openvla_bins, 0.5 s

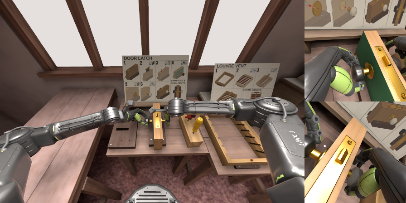R 93 117 628, 5 79 61, -1 -61 79, 56, tips 15 11 124, 24 82 125, 6 82 125, -10 40 66, -21 39 60. L -34 117 610, 71 59 38, 2 52 -86, 39, tips 15 -19 124, 24 -72 125, 7 -73 125, -10 -43 56, -22 -42 51. Base. Head 0 43. Camera 593, 0 -72 -69

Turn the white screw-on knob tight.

126 116 98 128 128 128 144 128 129 128 128 128 128 128 128 128 128 128 128 128 128 128 128 128 128 128 128 128 63 128 128 128 128 128 128 128 128 128 128 128 128 128 128 128 128 128 128 128 128
